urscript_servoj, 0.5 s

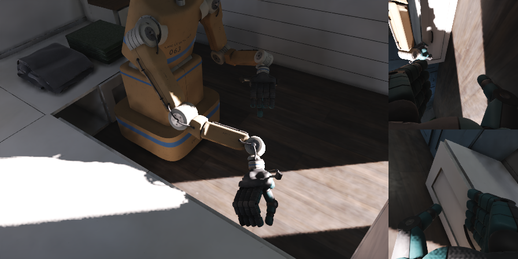R joints 61 17 58 -39 -66 128, 840 -425 279, 49 -68 -54, -45 -73 51, 62, tips 0 -44 182, 43 45 184, 14 45 184, -14 45 184, -43 45 184. L joints 23 20 118 59 -70 -46, 573 77 341, 39 -74 -55, -26 48 -84, 122, tips 0 76 180, 43 -72 184, 14 -72 184, -14 -72 184, -43 -72 184. Torso joints 6. Camera 1057 -992 1263, -49 56 -67, 79 60 -7
servoj([1.0628, 0.3005, 1.0039, -0.6843, -1.1580, 2.2324]) # right
rq_move(154) # right
set_thumb([0.000, -0.044, 0.182]) # right
set_index([0.043, 0.045, 0.184]) # right
set_middle([0.014, 0.045, 0.184]) # right
set_ring([-0.014, 0.045, 0.184]) # right
set_little([-0.043, 0.045, 0.184]) # right
servoj([0.4101, 0.3445, 2.0647, 1.0344, -1.2201, -0.7990]) # left
rq_move(56) # left
set_thumb([0.000, 0.076, 0.180]) # left
set_index([0.043, -0.072, 0.184]) # left
set_middle([0.014, -0.072, 0.184]) # left
set_ring([-0.014, -0.072, 0.184]) # left
set_little([-0.043, -0.072, 0.184]) # left
set_torso([0.006])

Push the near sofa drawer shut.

servoj([1.0030, 0.2742, 1.3859, -0.6541, -1.4205, 2.0324]) # right
rq_move(125) # right
set_thumb([0.000, -0.054, 0.180]) # right
set_index([0.043, 0.051, 0.184]) # right
set_middle([0.014, 0.051, 0.184]) # right
set_ring([-0.014, 0.051, 0.184]) # right
set_little([-0.043, 0.051, 0.184]) # right
servoj([0.4108, 0.3437, 2.0635, 1.0339, -1.2209, -0.7992]) # left
rq_move(57) # left
set_thumb([0.000, 0.075, 0.180]) # left
set_index([0.043, -0.072, 0.183]) # left
set_middle([0.014, -0.072, 0.183]) # left
set_ring([-0.014, -0.072, 0.183]) # left
set_little([-0.043, -0.072, 0.183]) # left
